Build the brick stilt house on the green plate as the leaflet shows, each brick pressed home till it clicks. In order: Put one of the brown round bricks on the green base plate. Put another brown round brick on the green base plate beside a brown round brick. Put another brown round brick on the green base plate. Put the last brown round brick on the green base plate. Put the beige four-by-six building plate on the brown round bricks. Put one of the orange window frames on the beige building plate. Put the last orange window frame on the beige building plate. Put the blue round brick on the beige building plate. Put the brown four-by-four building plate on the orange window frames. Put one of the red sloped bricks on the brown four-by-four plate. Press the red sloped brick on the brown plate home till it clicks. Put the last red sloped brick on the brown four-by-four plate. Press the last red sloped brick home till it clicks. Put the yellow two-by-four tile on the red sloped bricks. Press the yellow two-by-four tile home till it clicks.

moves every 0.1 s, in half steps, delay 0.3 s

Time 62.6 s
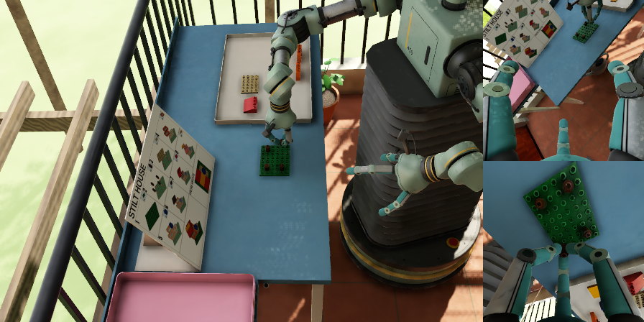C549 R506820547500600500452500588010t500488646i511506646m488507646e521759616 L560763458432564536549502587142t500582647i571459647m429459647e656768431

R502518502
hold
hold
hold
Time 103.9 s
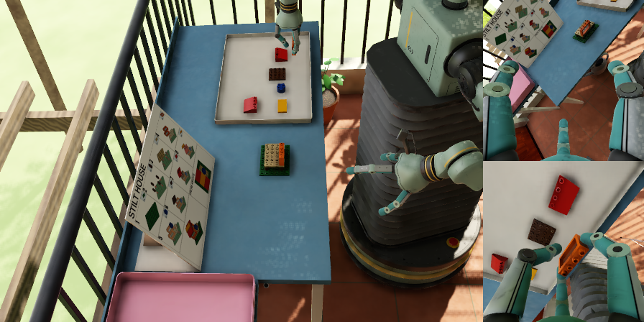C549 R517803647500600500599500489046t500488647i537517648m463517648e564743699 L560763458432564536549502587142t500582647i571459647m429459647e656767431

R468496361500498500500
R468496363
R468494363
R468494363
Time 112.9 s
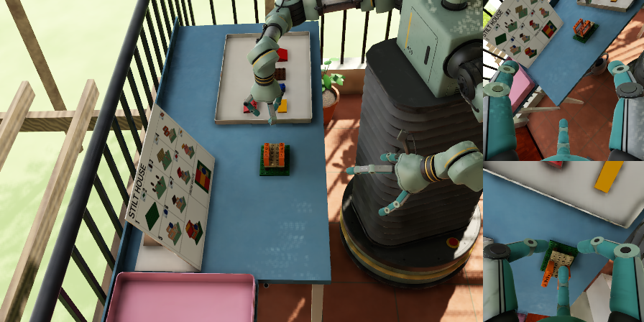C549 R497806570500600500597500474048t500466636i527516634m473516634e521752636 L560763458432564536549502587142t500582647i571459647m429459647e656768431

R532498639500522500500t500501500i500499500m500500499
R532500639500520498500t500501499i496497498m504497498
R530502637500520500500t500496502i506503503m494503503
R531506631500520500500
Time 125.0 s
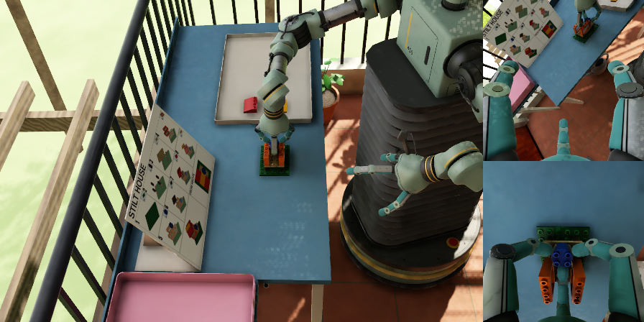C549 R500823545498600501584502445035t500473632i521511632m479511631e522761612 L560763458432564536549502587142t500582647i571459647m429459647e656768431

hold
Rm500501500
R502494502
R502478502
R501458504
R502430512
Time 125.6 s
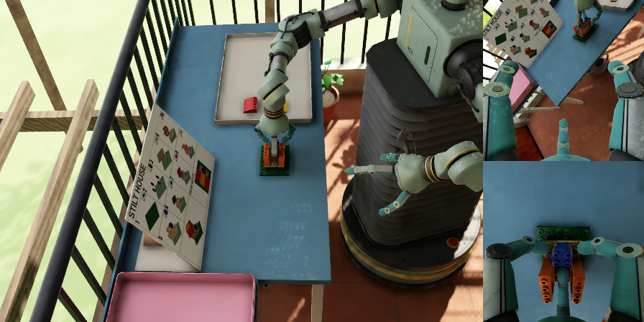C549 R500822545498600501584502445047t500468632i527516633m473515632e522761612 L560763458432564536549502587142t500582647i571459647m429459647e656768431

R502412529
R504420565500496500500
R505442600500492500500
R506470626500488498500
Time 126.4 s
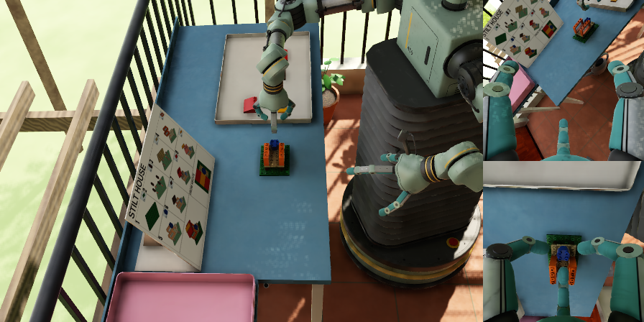C549 R500806562498600501586502449047t500468632i527516633m473516632e520750632 L560763458432564536549502587142t500582647i571459647m429459647e656768431

R508500640500490498500e544500623
R508498640500490498500
R508498640500490500500
R506498640500488500500
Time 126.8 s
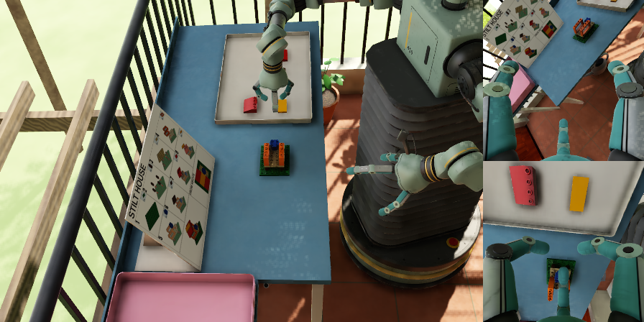C549 R501806584499600500589501455047t500468632i527516633m473516632e525749654 L560763458432564536549502587142t500582647i571459647m429459647e656768431

R508498640500488500500
R508498640500488498500
R508500638500488498500
R507504634500490498500
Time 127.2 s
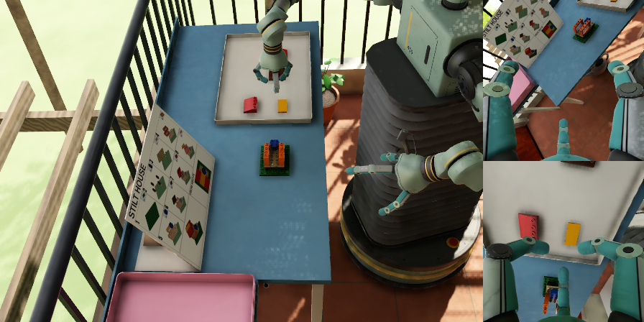C549 R502806604499600500591501460047t500468632i527516633m473516632e533748668 L560763458432564536549502587142t500582647i571459647m429459647e656768431

R506512624500490500500
R505528601500492500500
R505542573500494500500
R504556543
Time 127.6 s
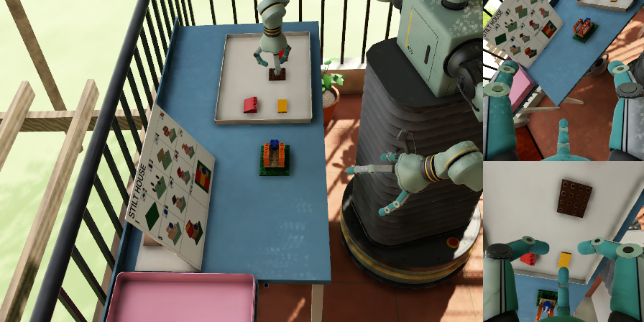C549 R503807630500600500594500467047t500468632i527516633m473516632e548745687 L560763458432564536549502587142t500582647i571459647m429459647e656768431

R503562523
R503558510
R501546504
R502530502
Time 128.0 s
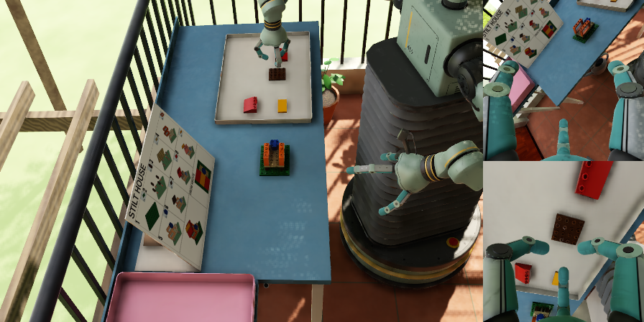C549 R504813641500600500595500470047t500468632i527516633m473516632e553746691 L560763458432564536549502587142t500582647i571459647m429459647e656767431

R502516500
R502508500
hold
hold
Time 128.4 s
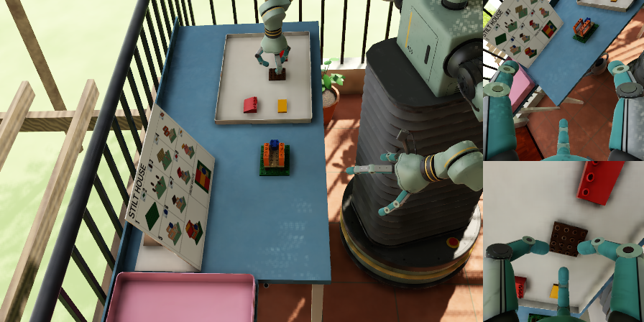C549 R504822643500600500595500470047t500468632i527516633m473516632e553749691 L560763458432564536549502587142t500582647i571459647m429459647e656767431

hold
hold
hold
hold
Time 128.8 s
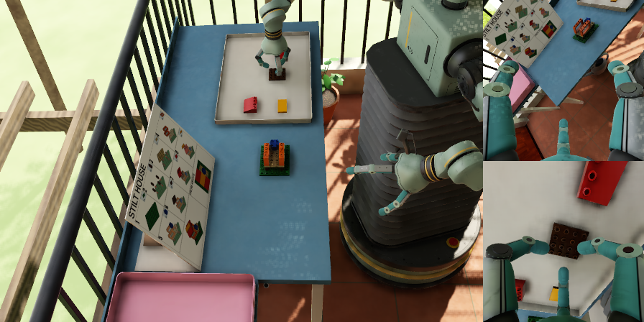C549 R504823643500600500595500470047t500468632i527516633m473516632e553750691 L560763458432564536549502587142t500582647i571459647m429459647e656767431

R500498498
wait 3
R502508498
R502518498
R502528498
R500528500
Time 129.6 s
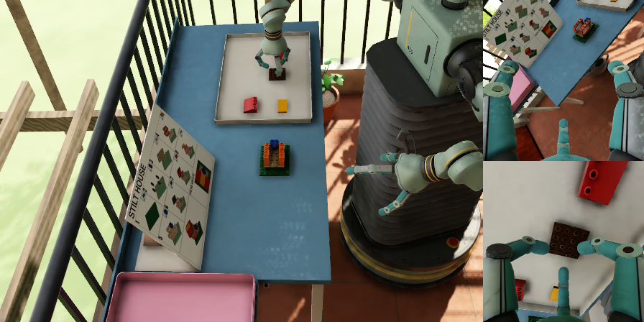C549 R504823642500600500595500470047t500468632i527516633m473516632e553750691 L560763458432564536549502587142t500582647i571459647m429459647e656767431

R502526500
R502522500
R502514500
hold
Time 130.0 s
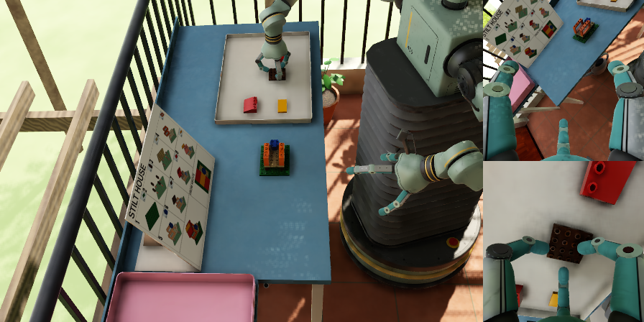C549 R504827642500600500595500470047t500468632i527516633m473516632e553752690 L560763458432564536549502587142t500582647i571459647m429459647e656767431

R502502500
hold
hold
Rt500504500i496498500m504498500
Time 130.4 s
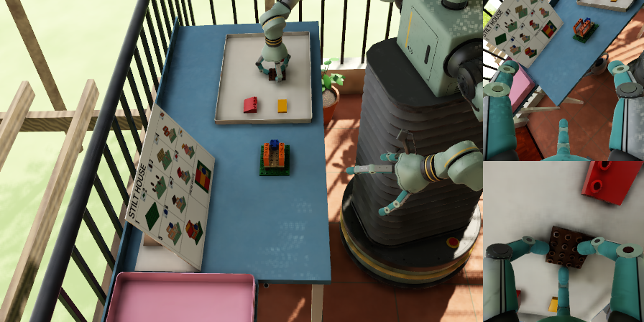C549 R504830642500600500595500470047t500468632i527516632m473516632e553753690 L560763458432564536549502587142t500582647i571459647m429459647e656767431

hold
Ri500500501m504498500
Rm504497500
Rt500503499i497499499m503498498
Rt500504498i495497498m504497497
R502500502t500504499
Rm503499499
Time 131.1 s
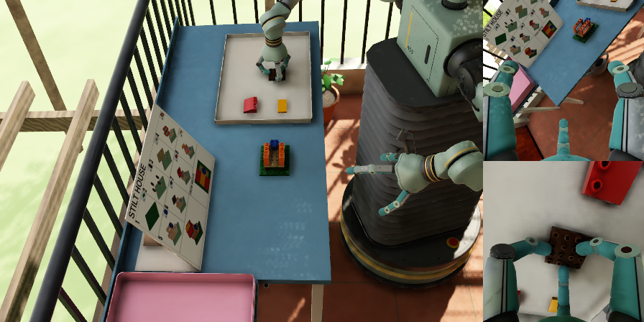C549 R504830642500600500595500470041t500472632i526515632m477513633e552753689 L560763458432564536549502587142t500582647i571459647m429459647e656767431

hold
Ri494496498
Rt500504498m504498498
Rt500505498i493495497m505498498
hold
Rt500506497i491494496m507497497
R502496502
R502480502t500507496i490493495m508496496
R502458502
R500426498t500507497m507497496
R501402492
R498394466
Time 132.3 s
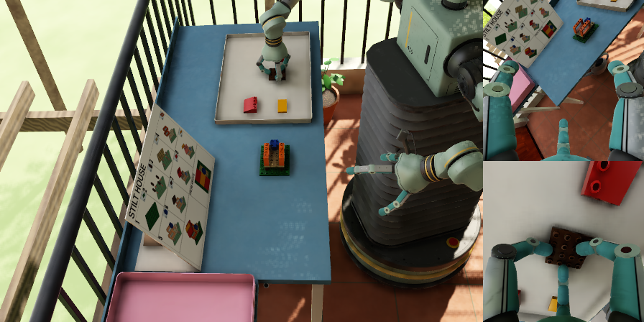C549 R504828642500600500595500470039t500473632i525514632m478512632e553752690 L560763458432564536549502587142t500582647i571459647m429459647e656767431

R498404435
R497434399
R494464378500500498500
R494484364
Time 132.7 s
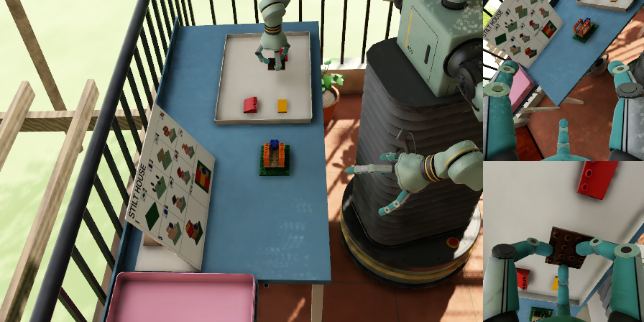C549 R504812637500600500595500470039t500473632i525514632m478512632e551747689 L560763458432564536549502587142t500582647i571459647m429459647e656767431

R494492362
R494494360502502498500
R496494360
R494494360
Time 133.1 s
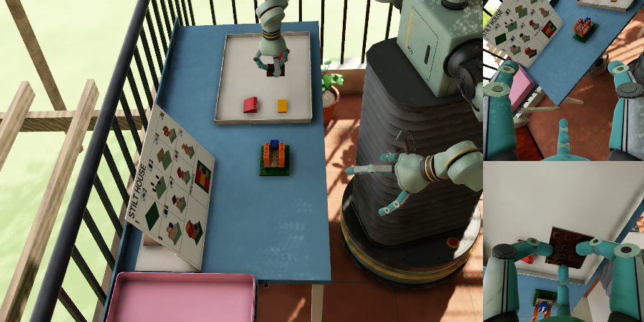C549 R502808619501600500595499470039t500473632i525514632m478513632e542747680 L560763458432564536549502587142t500582647i571459647m429459647e656767431

R494494362
R494492362
R494492362500500500500
R494492362
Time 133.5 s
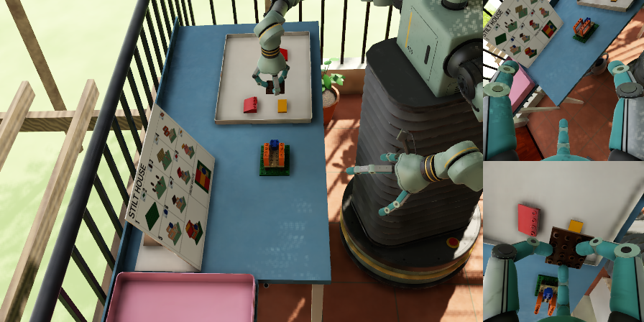C549 R501807596501600501595499469039t500473632i525514632m478513632e530749662 L560763458432564536549502587142t500582647i571459647m429459647e656767431

R494494362
R496494362500500500500
R496494362
R496492362500502500500
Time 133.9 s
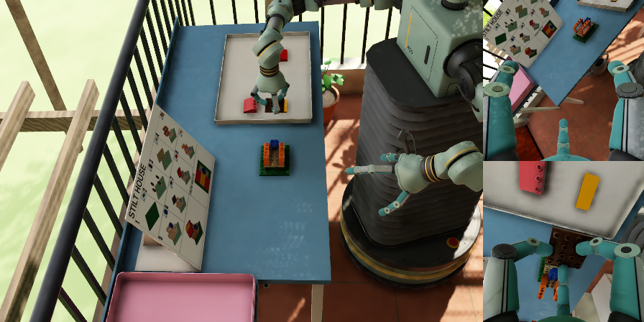C549 R500806570502600502595499469039t500473632i525514632m477513632e521749636 L560763458432564536549502587142t500582647i571459647m429459647e656768431

R494494364
R494496376500502500500i490494495m507497497
R496502395500500500500
R499514431t500508496i488493494m509497496
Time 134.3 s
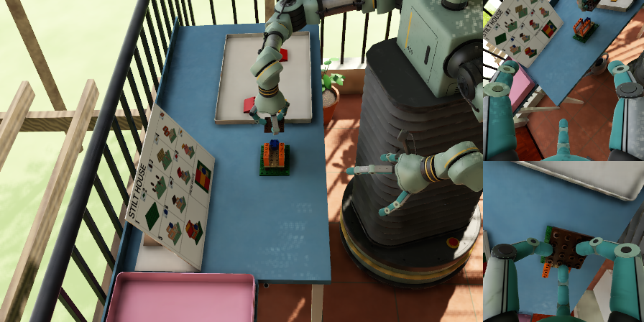C549 R498806547503600502595498468039t500473632i525514632m477513632e519748612 L560763458432564536549502587142t500582647i571459647m429459647e656767431

R501524464t500506497i490494495m507497497
R502524488
hold
hold
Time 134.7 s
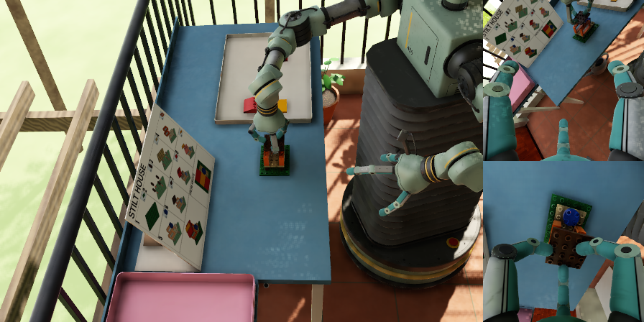C549 R498807533503600503595498468039t500474632i525515632m477513632e522747598 L560763458432564536549502587142t500582647i571459647m429459647e656767431

hold
hold
hold
hold
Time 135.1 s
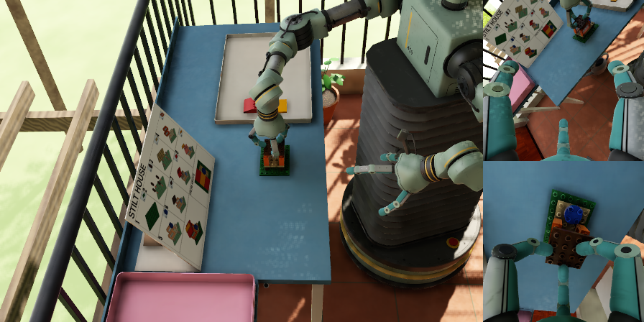C549 R498810532503600502595498468039t500474632i525515632m477513632e522749596 L560763458432564536549502587142t500582647i571459647m429459647e656767431

hold
R501496506
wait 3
R502498502
hold
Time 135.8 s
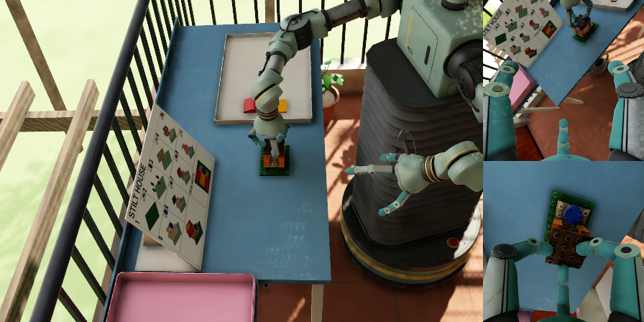C549 R498810532503600502595498468039t500474632i525515632m477513632e522749596 L560763458432564536549502587142t500582647i571459647m429459647e656767431

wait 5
Rm508498497
hold
hold
R499504504500500498500
R497510506501498496500
R499512506
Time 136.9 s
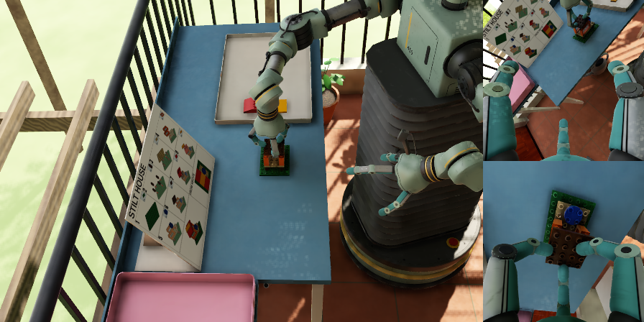C549 R497810532503600502595498468039t500474632i525515632m478513633e522749596 L560763458432564536549502587142t500582647i571459647m429459647e656767431

R499510504
hold
hold
Rt500507496i488493493m509497496
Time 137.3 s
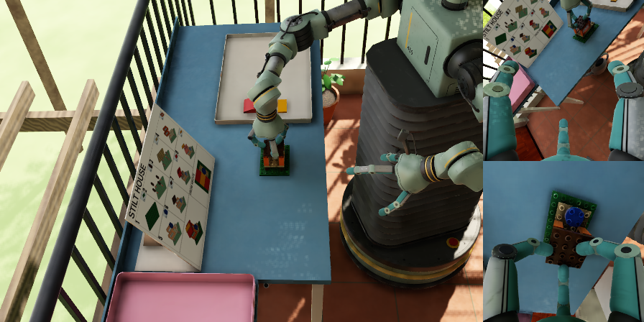C549 R497812532504600503595497469038t500474632i525515632m478513633e523750596 L560763458432564536549502587142t500582647i571459647m429459647e656767431

R502500502t500508495i486492492m510496495
Rt500509495i485492491m511495495
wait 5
R502500502500502500500
R502500500
hold
R502500500
Rt500508495i486492492m510496495
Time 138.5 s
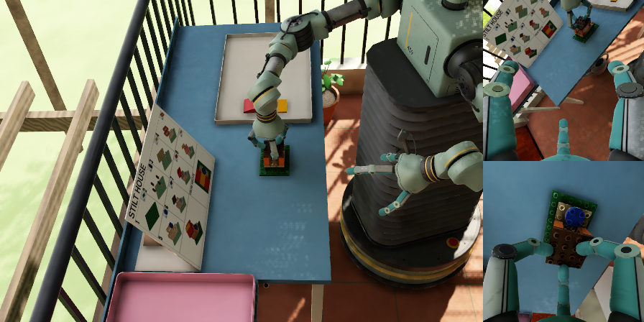C549 R497812532504600503595497469039t500474632i526515632m478513632e523750596 L560763458432564536549502587142t500582647i571459647m429459647e656767431

Rt500509495i485492491m511496494
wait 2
R502504502
R502510502
R502514502
R502518502
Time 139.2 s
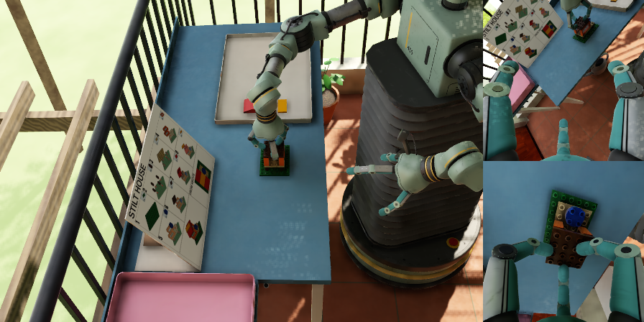C549 R497812532505600503595496468039t500474632i525515632m478513632e523750595 L560763458432564536549502587142t500582647i571459647m429459647e656767431

R502524502
R502528502
R504530503
R504532503t500508497i486491494m512492493
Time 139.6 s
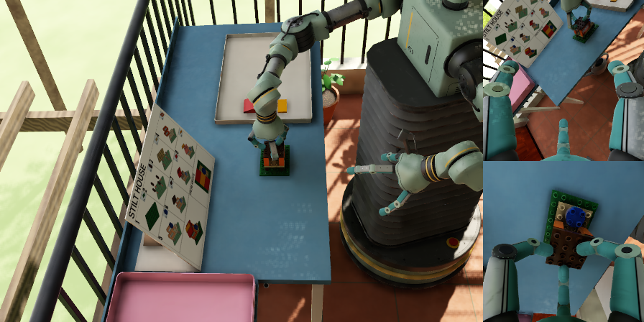C549 R497813532504600502595497468039t500474631i526516631m478514632e523751595 L560763458432564536549502587142t500582647i571459647m429459647e656767431

R504532503
R504528503
R501520504
R501510504
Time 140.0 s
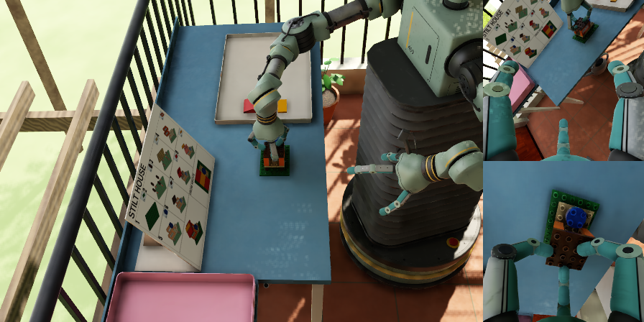C549 R497814532504600502595497468039t500474630i526516631m477514631e523752595 L561763458432564536549502587142t500582647i571459647m429459647e656767431

R501502504
R503496504
R504494503500500500500
hold
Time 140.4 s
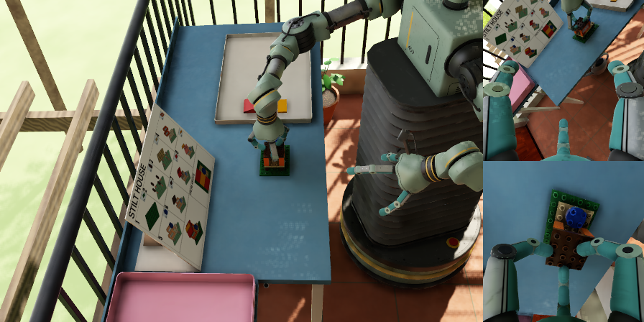C549 R497814532504600502595497468039t500474631i526515631m478514631e523751595 L560763458432564536549502587142t500582647i571459647m429459647e656767431

hold
R502494502t500507497i489494495m509495495
Rt500502499i496498499m503498499
Rt500499500i501500500m499501500
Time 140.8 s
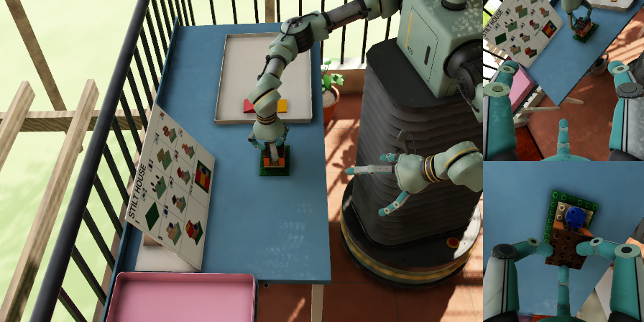C549 R497814532504600503595497468039t500474632i526515632m478513632e523751595 L560763458432564536549502587142t500582647i571459647m429459647e656767431

R502494502t500498500i502501500m498501500
R502488502
R501480504t500498500i501501500m498502500
R501476504t500498500i499499500
R501476504i499499500m499501500
R502482502
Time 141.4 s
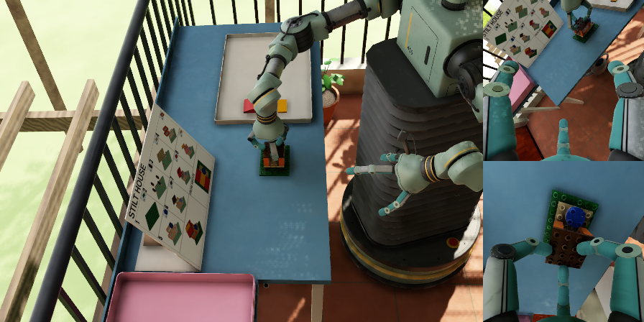C549 R497813532504600503595497468042t500472632i527516632m476514632e523750595 L560763458432564536549502587142t500582647i571459647m429459647e656767431

Rm499500500
hold
hold
R503480508t500497502i503502503m496502503
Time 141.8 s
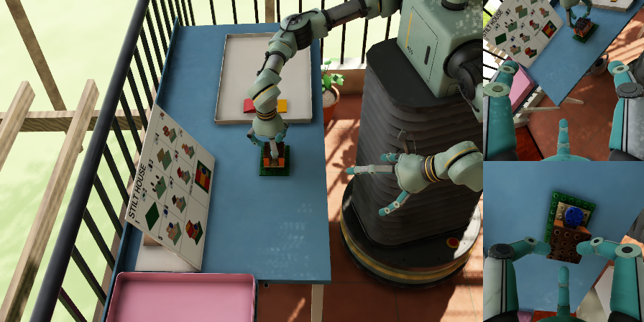C549 R497809532504600503595497468043t500471632i526515632m475515632e522748596 L560763458432564536549502587142t500582647i571459647m429459647e656767431

R503466521t500493507i511506512m489506512
R503466555500496502500t500483513i516509513m484509513
R506478592500494500500t500480512i516510510m484509510
R508490622500492500500i511507504m489507504
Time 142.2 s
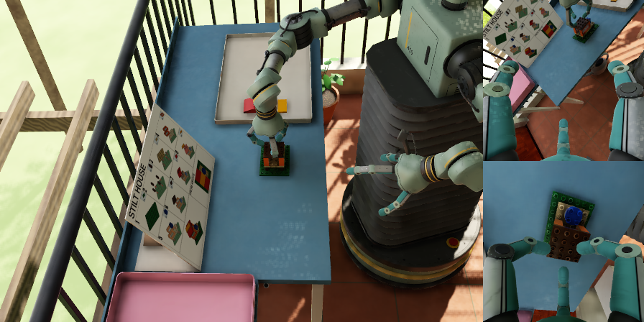C549 R497808532504600503595497468047t500469633i528516634m473516634e522748596 L560763458432564536549502587142t500582647i571459647m429459647e656767431

R508496636498492500500
R508498642498492500500e498512639
R509498644498492500500t500497499
R509498644500492500500t500498500
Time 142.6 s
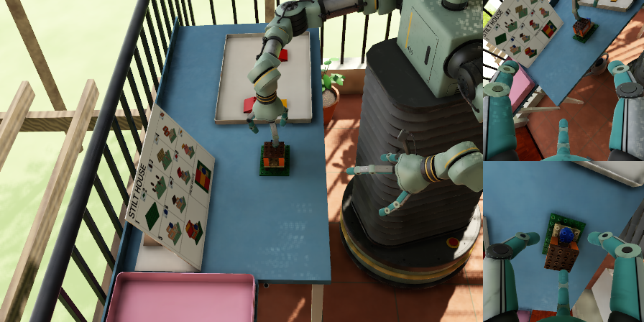C549 R498805550503600502596497472089t500448647i546527646m454526646e519746615 L560763458432564536549502587142t500582647i571459647m429459647e656767431

R510498642500490502500
R508498642500490502500
R507498644500490500500
R507498644500492500500
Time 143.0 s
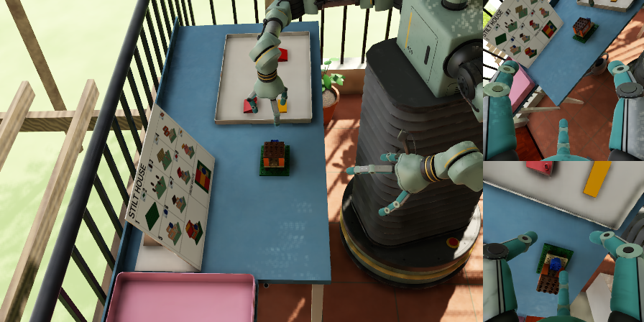C549 R499805573503600502597498476092t500446646i546527646m454527646e521747639 L560763458432564536549502587142t500582647i571459647m429459647e656768431

R509498644500492500500
R510498642500492500500
R510498642500492500500
R507498644500492500500
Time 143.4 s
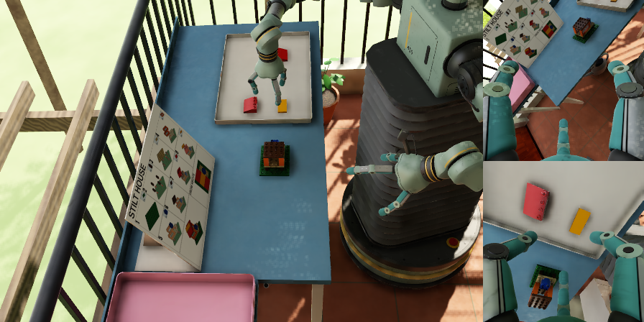C549 R500805597502600501598498481092t500446647i546527646m454527646e528745660 L560763458432564536549502587142t500582647i571459647m429459647e656768431

R507498644500490502500
R507498644498490502500
R510498642498490502500
R508500642500492502500
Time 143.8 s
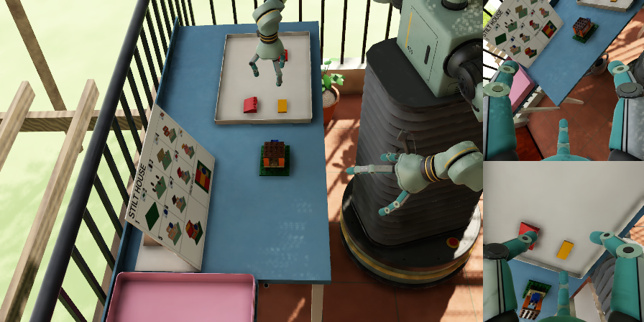C549 R501805620502600501599499486092t500446647i546527646m454527646e539743678 L560763458432564536549502587142t500582647i571459647m429459647e656768431

R508500642500492502500
R508498642500492500500
R508500640500492500500
R508510626500492500500
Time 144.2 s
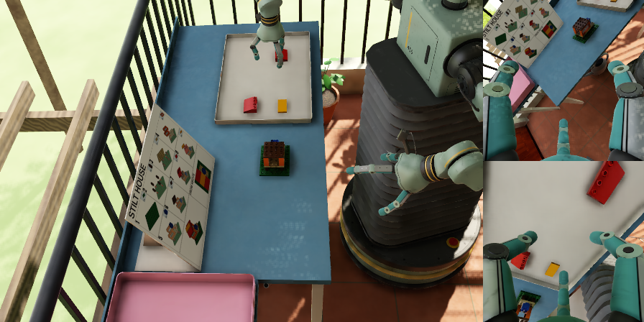C549 R502805644500600500600500492092t500446647i546527646m454527646e553741692 L560763458432564536549502587142t500582647i571459647m429459647e656768431

R508524606500492502500
R506542575
R504554547
R503554523
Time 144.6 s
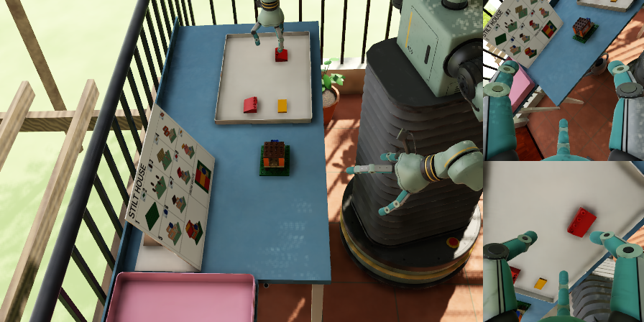C549 R503807665500600500600500496092t500446647i546527646m454527646e564740699 L560763458432564536549502587142t500582647i571459647m429459647e656767431

R501546510
R502530502
R502518500
R502508500
